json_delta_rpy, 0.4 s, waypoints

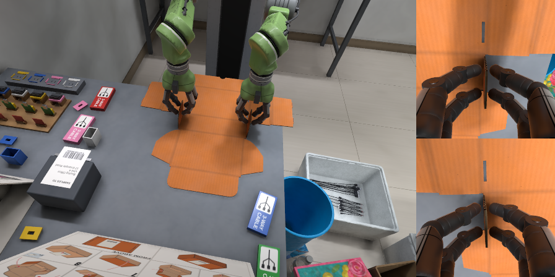R 622 -112 57, 0 0 -100, 0 100 0, 9, tips 19 -13 146, 18 12 146, -18 12 146, -18 -12 147. L 622 113 57, 0 0 -100, 0 100 0, 9, tips 18 12 146, 18 -13 146, -18 -13 146, -18 12 146. Base. Camera 1183 46 634, -61 -7 -79, -16 99 3

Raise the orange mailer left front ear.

{"right": {"position": {"x": -16.9, "y": -0.4, "z": 0.6}, "rotation": {"roll": 0.0, "pitch": -0.1, "yaw": 0.0}, "grip": 0.18, "thumb": {"thumb_x": 0.0, "thumb_y": -7.1, "thumb_z": 0.0}, "index": {"index_x": 0.0, "index_y": 7.3, "index_z": 0.2}, "middle": {"middle_x": 0.0, "middle_y": 7.3, "middle_z": 0.2}, "ring": {"ring_x": 0.0, "ring_y": -7.5, "ring_z": -0.3}}, "left": {"position": {"x": -17.5, "y": -0.6, "z": 1.0}, "grip": 0.18, "thumb": {"thumb_x": 0.0, "thumb_y": 7.4, "thumb_z": -0.2}, "index": {"index_x": 0.0, "index_y": -7.1, "index_z": 0.4}, "middle": {"middle_x": 0.0, "middle_y": -6.9, "middle_z": 0.4}, "ring": {"ring_x": 0.0, "ring_y": 8.3, "ring_z": 0.4}}, "base": {"forward": 0.3, "left": -0.2, "turn_left": 0.0}}
